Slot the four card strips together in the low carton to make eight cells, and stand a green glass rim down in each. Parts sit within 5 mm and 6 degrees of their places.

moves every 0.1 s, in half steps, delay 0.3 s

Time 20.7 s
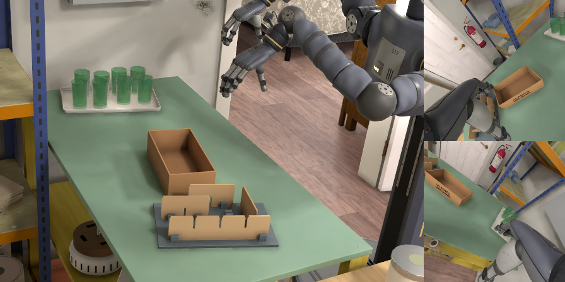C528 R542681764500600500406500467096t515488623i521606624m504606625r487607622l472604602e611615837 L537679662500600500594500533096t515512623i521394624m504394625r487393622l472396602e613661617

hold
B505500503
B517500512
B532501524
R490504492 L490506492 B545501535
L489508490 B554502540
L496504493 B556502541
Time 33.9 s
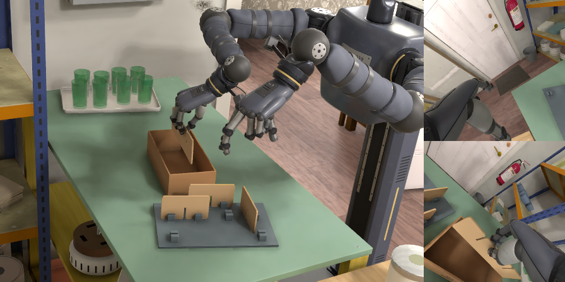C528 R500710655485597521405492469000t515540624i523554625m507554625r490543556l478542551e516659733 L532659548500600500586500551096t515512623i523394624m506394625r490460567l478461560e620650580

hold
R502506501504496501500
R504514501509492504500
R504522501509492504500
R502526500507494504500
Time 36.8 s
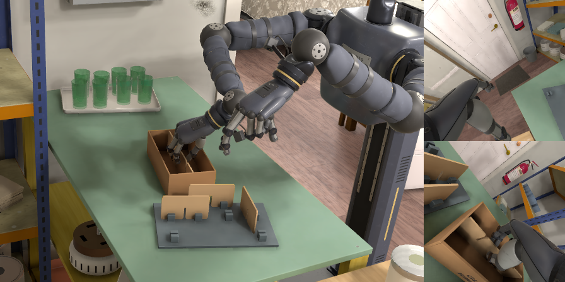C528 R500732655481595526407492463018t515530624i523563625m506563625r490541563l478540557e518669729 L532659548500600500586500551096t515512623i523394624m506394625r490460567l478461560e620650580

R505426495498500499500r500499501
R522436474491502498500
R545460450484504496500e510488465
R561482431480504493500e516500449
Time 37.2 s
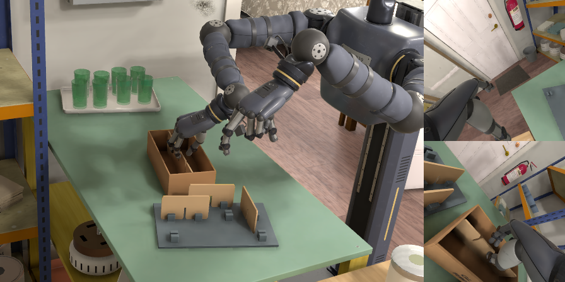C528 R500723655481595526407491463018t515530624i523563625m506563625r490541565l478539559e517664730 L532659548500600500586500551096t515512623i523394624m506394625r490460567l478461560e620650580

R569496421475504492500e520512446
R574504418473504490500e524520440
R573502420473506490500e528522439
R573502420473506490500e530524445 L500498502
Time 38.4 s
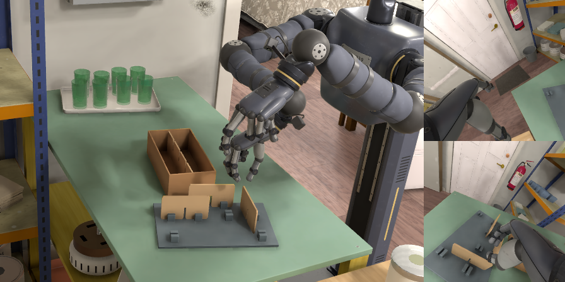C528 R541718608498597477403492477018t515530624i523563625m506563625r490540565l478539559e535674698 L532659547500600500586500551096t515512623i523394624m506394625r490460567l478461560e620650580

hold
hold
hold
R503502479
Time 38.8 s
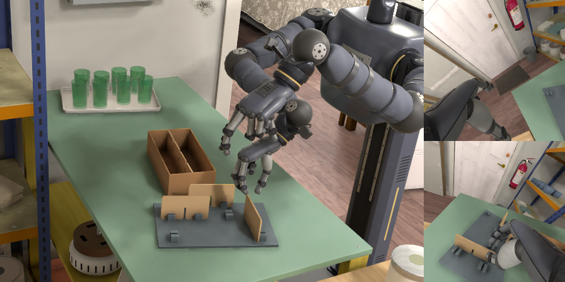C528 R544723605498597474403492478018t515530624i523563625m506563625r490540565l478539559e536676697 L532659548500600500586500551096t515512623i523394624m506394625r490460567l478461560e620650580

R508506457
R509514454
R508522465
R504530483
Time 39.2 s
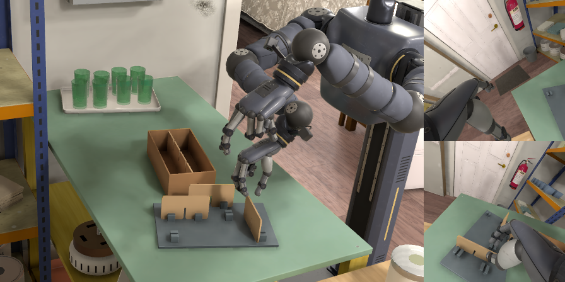C528 R545723601498597474403493478018t515530624i523563625m506563625r490540565l478539559e539676694 L532659548500600500586500551096t515512623i523394624m506394625r490460567l478461560e620650580

R501534496t500504500i500497500m500496500
R498524500t500505500i500496500m500495500
R500510500i500496500m500495500
Rt500504500i500496500m500495500
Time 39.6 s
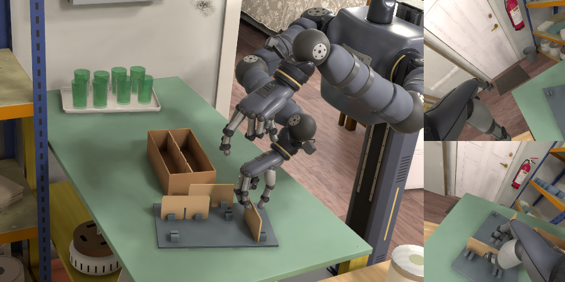C528 R546729596498597475403492478017t515531624i523562625m506563625r490540565l478539559e544679691 L532659547500600500586500551096t515512623i523394624m506394625r490460567l478461560e620650580

Rt500504500i500496500m500495500
R500500502t500504500i500496500m500495500
R500496502t500504500i500495500m500495500
R500480502t500499500i500495500m500498500e496484499
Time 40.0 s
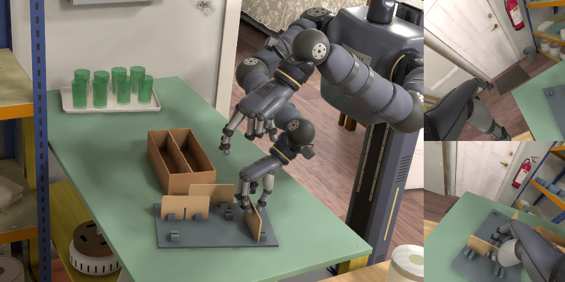C528 R545731596498597474403492478006t515536624i523558625m506557625r490540565l478539559e544680691 L532659547500600500586500551096t515512623i523394624m506394625r490460567l478461560e620650580

R500460500t500503499i500499500m500498499e493472498
R500432500t501511496i499498498m499496497r500500499l501500499e491464498
R499410502t502518493i499496497m499493496r500500497l501500497e489456499
R492408510500494500500t502518493i498493497m499492496e478456512
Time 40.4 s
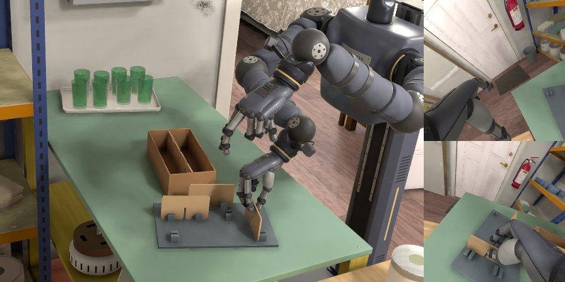C528 R546726596498597474403492478002t515536625i524553626m507553626r490540565l478539559e543677690 L532659548500600500586500551096t515512623i523394624m506394625r490460567l478461560e620650580

R487422522500488500500r500500497e467460525
R473452540500478500500i498492497r500500497l501500498e447476552
R462478555500468500500l501501498e434482574
R454494565500462500500r500500497l500500498e430488591
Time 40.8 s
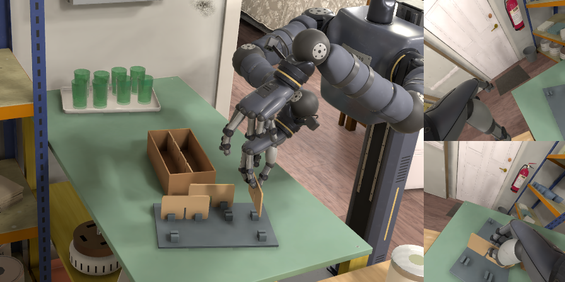C528 R544708598499597474404492474000t516540624i523555625m506553625r490540562l479539556e539668693 L533659547500600500586500551096t515512623i523394624m506394625r490460567l478461560e620650580

R455498569500460500500t501516494l500500498e436496600
R455500569500460498500r500501497l500500498
R455500567500460498500
R455500567500462500500
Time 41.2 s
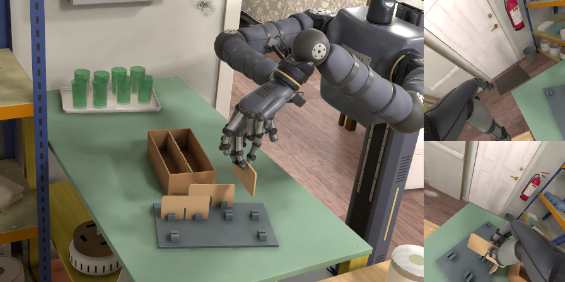C528 R536706611505597475414492450000t515540624i523554625m506553625r490540559l479540554e524666712 L532659548500600500586500551096t515512623i523394624m506394625r490460567l478461560e620650580

R455500567500462500500r499501499l500501499
R455500567500460500500e480498596
R455500567502460500500e487492588
R455500567502460500500r500501499l500501499
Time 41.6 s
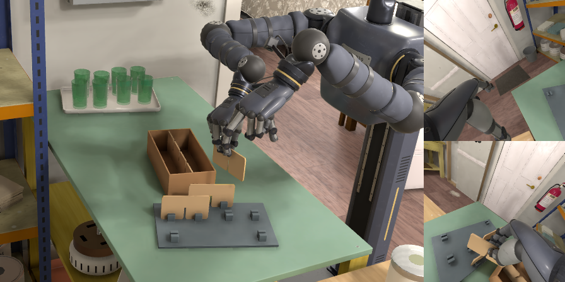C528 R527705624512597477429492430000t515539624i523554625m506553625r491541557l479540552e518667728 L532659548500600500586500551096t515512623i523394624m506394625r490460567l478461560e620650580

R455500567500460500500
R455500567500460500500
R455500567500460500500
R457500566500460500500
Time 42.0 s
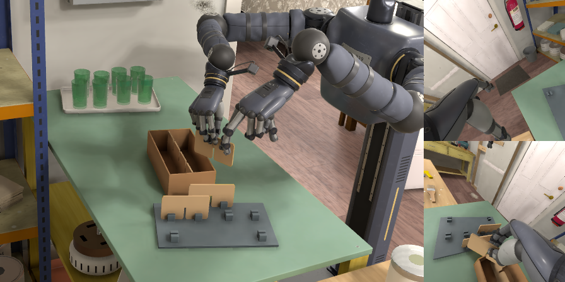C528 R518706638518597482453492412000t515539624i523554625m506553625r490542556l478541551e515667747 L532659548500600500586500551096t515512623i523394624m506394625r490460567l478461560e620650580

R457500566500460500500
R456500564500460500500
R456500564502458500500
R457500566500458500500
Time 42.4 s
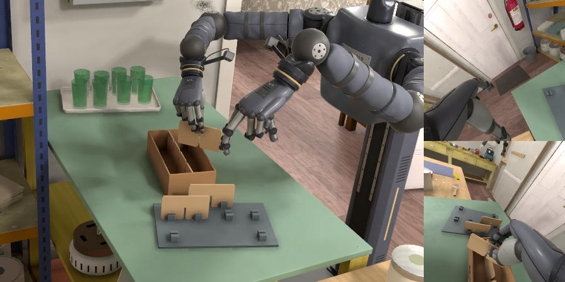C528 R508705653523597487480492402000t515539624i523554625m506553625r490542556l478542551e515669760 L532659548500600500586500551096t515512623i523394624m506394625r490460567l478461560e620650580

R456500564500460500500e500498502
R461508559500464500500
R469512549500470502500
R482524529502482501500
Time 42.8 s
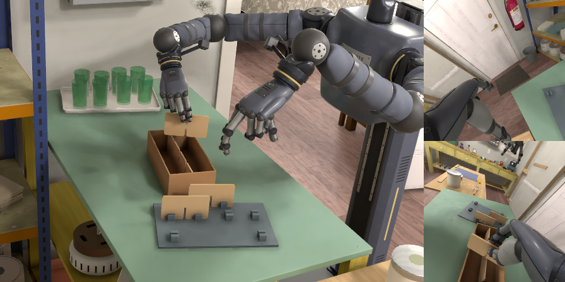C528 R498706669526596496513492401000t515539624i523554625m506553625r490542556l478542551e516672764 L532659548500600500586500551096t515512623i523394624m506394625r490460567l478461560e620650580

R492530510
R500522500
R500506500500500500500
R500500500
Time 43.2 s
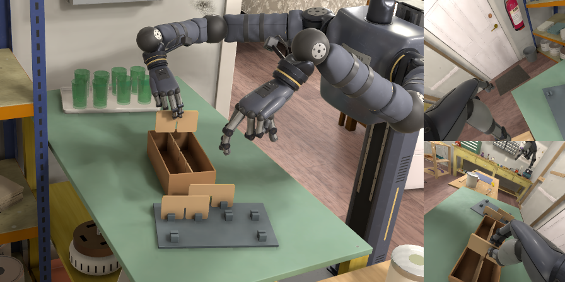C528 R493709676526597500527492404000t515539624i523554625m506553625r490542556l478542551e516672763 L532659548500600500586500551096t515512623i523394624m506394625r490460567l478461560e620650580

Rt500515494r500501500
R500500500500498500500
R500506500496494499500
R500512498493488498500
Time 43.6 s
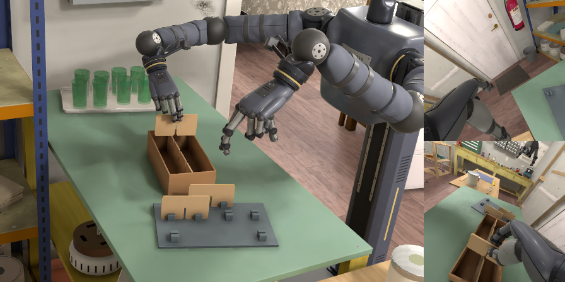C528 R493711676526597500528492404000t515539624i523554625m506553625r490543556l478542551e516674762 L532659548500600500586500551096t515512623i523394624m506394625r490460567l478461560e620650580

R500520500493488498500
R498526500
R500530500
R500532500
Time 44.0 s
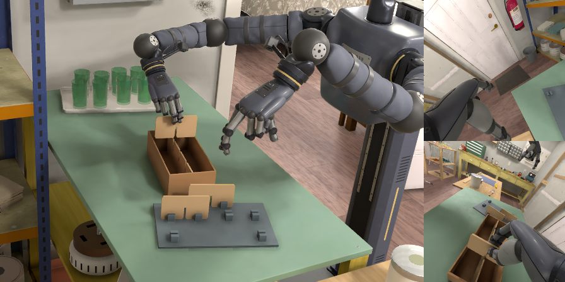C528 R493714676527596498534488407000t515539624i523554625m506553625r490543556l478542551e516676760 L532659548500600500586500551096t515512623i523394624m506394625r490460567l478461560e620650580

R500536500
R500542500
R498540500502504500500
R499534502t500511496i499494498m500494497e501506504
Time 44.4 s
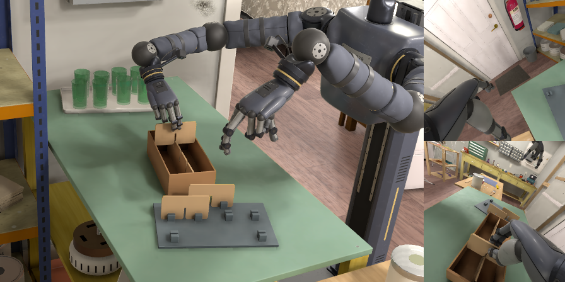C528 R493718676528596497534487407000t515540624i523554625m506553625r490543556l478542551e517678760 L533659548500600500586500551096t515512623i523394624m506394625r490460567l478461560e620650580

Rt500504499i500498499m500498499
Rt500499500i500501500m500501500
Rt500498500i500503500m500502500
Rt500497500i500504500m500503500
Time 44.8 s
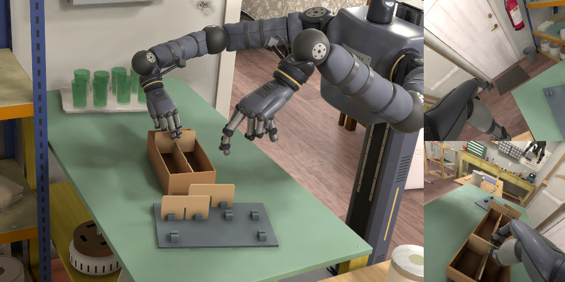C528 R493725676528596497533488406000t515539624i523554625m506553625r490543556l478542551e517680760 L532659548500600500586500551096t515512623i523394624m506394625r490460567l478461560e620650580

Rt500496500i500504500m500504500
hold
Rt500498500i500502500m500505500r500499502l500499502
Rr500498503l500499503
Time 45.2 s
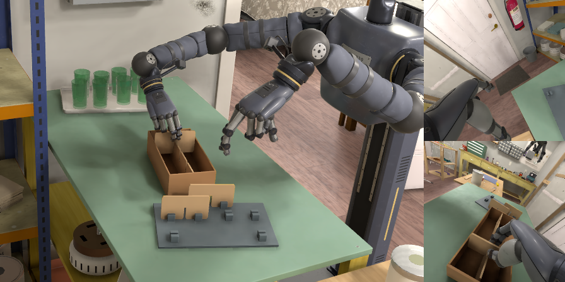C528 R493726676528596498533488406005t515536624i523557625m506556625r490543556l478542551e517680760 L532659548500600500586500551096t515512623i523394624m506394625r490460567l478461560e620650580

R500484498t500499500i500501500r500498504l500499503
R501456498r500497504l501498503
R502446493r500498504l501498503
R507456488i500501500l501499503
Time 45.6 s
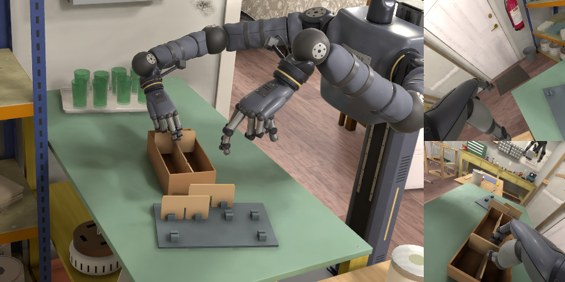C528 R493725676528596498533488406012t515534624i523560625m506561625r490541559l478541554e517680760 L532659548500600500586500551096t515512623i523394624m506394625r490460567l478461560e620650580

R507480486r500500502
R502508493r500500502l500500502
R500526498l500500502
R500532500
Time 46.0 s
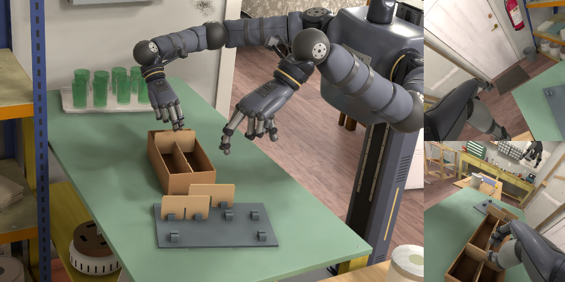C528 R494716674527596497533488406013t515533624i523561625m506561625r490539563l479539557e516677760 L532659548500600500586500551096t515512623i523394624m506394625r490460567l478461560e620650580

R500532500r500501501
R501536498t499498501l500500501
R501540498r500501501
R500540498t498496501
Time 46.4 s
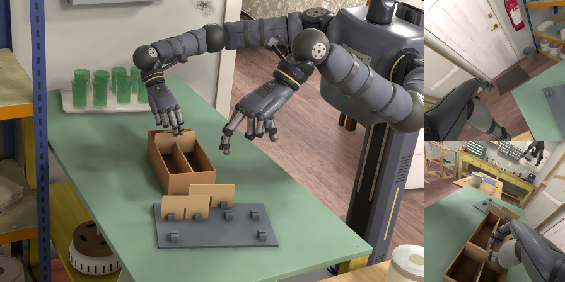C528 R494721674528596497533488406011t516535623i523561625m506561625r490539565l479539559e517679758 L532659548500600500586500551096t515512623i523394624m506394625r490460567l478461560e620650580

R500534498t498496501
R501524498
R502520500500500500500t497496501
R502520500
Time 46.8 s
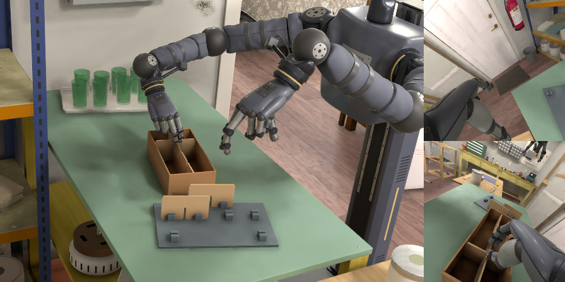C528 R493726673528596497533488406012t516534624i523561625m506561625r490540566l478539560e517682757 L532659548500600500586500551096t515512623i523394624m506394625r490460567l478461560e620650580

hold
hold
Rt496495502
Rt495495502
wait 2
Rt495495501
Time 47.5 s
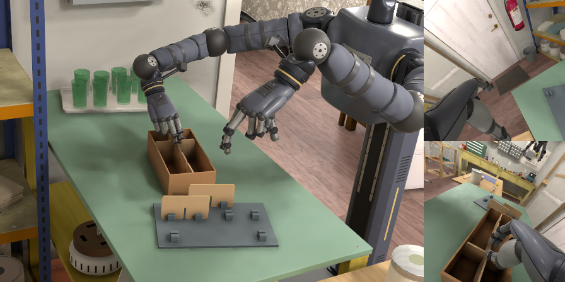C528 R493726673527596497532488406013t517534624i523561625m506561625r490540566l478539560e517682757 L533659548500600500586500551096t515512623i523394624m506394625r490460567l478461560e620650580

Rt494494501
hold
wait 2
Rt494494500
hold
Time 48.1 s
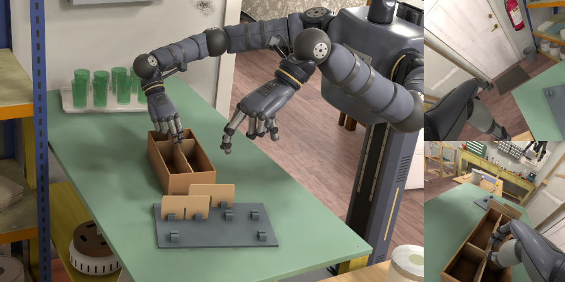C528 R494726673527596497532488406013t516533625i523561625m506561625r490540566l478539560e517682757 L533659548500600500586500551096t515512623i523394624m506394625r490460567l478461560e620650580

Rt493494500
Rt493494501
hold
Rt494494501
hold
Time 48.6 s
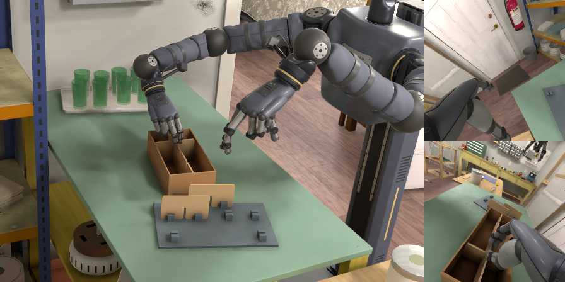C528 R494726673527596497533488406013t515533624i523561625m506561625r490540566l478539560e517682757 L533659548500600500586500551096t515512623i523394624m506394625r490460567l478461560e620650580

Rt494493501
hold
Rt494493502
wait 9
Rt494492501
hold
hold
hold
hold
R500510502e499496504
R500494502
R500464498
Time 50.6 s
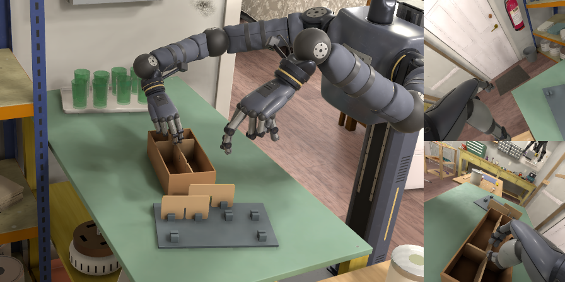C528 R494726673527596497532488406014t515533625i523561625m506561625r490540566l478539560e517682757 L533659548500600500586500551096t515512623i523394624m506394625r490460567l478461560e620650580

R499436488499502502500t497493500i500502500m500502500
R509444454496504509500t503502499
R517472420496506517500t505505499
R520494396497508521500e494484444
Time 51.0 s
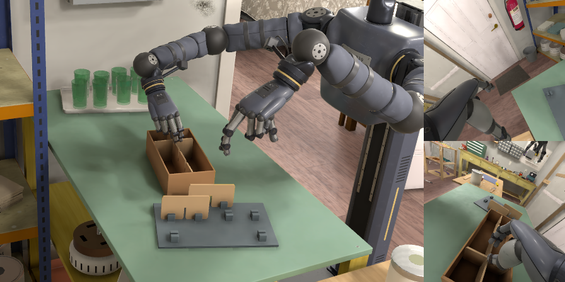C528 R494723673528596498532488406020t510526625i523561625m506561625r490540566l478539560e517680758 L532660547500600500586500551096t515512623i523394624m506394625r490460567l478461560e620650580

R518500388497510521500
R518502388495512522500t501501500
R520502388496512524500t501501500
R520502388496510524500
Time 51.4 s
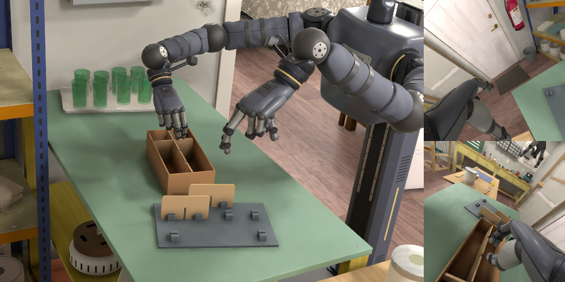C528 R496716658517598495530490405019t514529625i523563625m506563625r490540566l478539560e516676751 L532659548500600500586500551096t515512623i523394624m506394625r490460567l478461560e620650580

R520502388496510524500e515482418
R520504388496510524500e521478417
R520504388496510524500
R519506394495510522500
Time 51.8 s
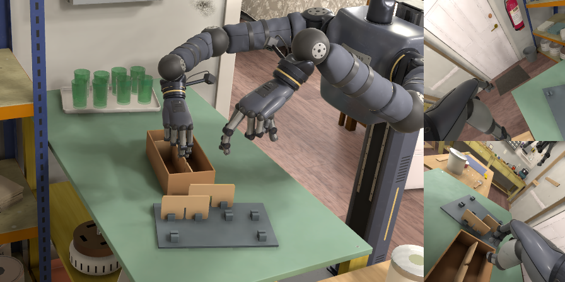C528 R500716630498600491523492403018t515530625i523563625m506563625r490540566l478539560e518673730 L532659548500600500586500551096t515512623i523394624m506394625r490460567l478461560e620650580

R516510405495510522500
R508524440
R502534475498502507500
R497528497
